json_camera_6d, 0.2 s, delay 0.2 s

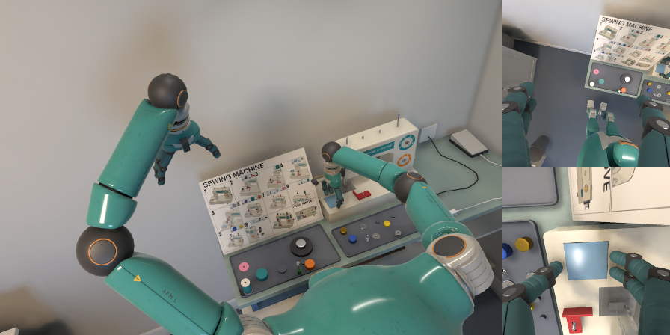R 322 119 1399, 17 74 65, -30 -59 75, 61, tips 0 -40 146, 12 38 146, -12 38 146. L -152 -6 862, 2 57 82, 89 -39 25, 126, tips 0 75 145, 12 -74 147, -12 -74 147. Base. Camera 1136, -17 -74 -65
{"right": {"position": [0.322, 0.119, 1.399], "rotation": [-0.939, 0.324, -0.118, -0.297, -0.587, 0.753], "gripper": 0.061, "thumb": [0.000, -0.040, 0.146], "index": [0.012, 0.038, 0.146], "middle": [-0.012, 0.038, 0.146]}, "left": {"position": [-0.152, -0.006, 0.862], "rotation": [-0.461, -0.726, 0.510, 0.887, -0.389, 0.248], "gripper": 0.126, "thumb": [0.000, 0.075, 0.145], "index": [0.012, -0.074, 0.147], "middle": [-0.012, -0.074, 0.147]}, "base": [0.000, 0.000, 0.000]}

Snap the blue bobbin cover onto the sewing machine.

{"right": {"position": [0.321, 0.115, 1.395], "rotation": [-0.939, 0.324, -0.118, -0.298, -0.587, 0.753], "gripper": 0.037, "thumb": [0.000, -0.027, 0.146], "index": [0.012, 0.026, 0.146], "middle": [-0.012, 0.026, 0.146]}, "left": {"position": [-0.152, -0.007, 0.862], "rotation": [-0.461, -0.726, 0.510, 0.887, -0.389, 0.248], "gripper": 0.126, "thumb": [0.000, 0.075, 0.145], "index": [0.012, -0.074, 0.147], "middle": [-0.012, -0.074, 0.147]}, "base": [0.000, 0.000, 0.000]}
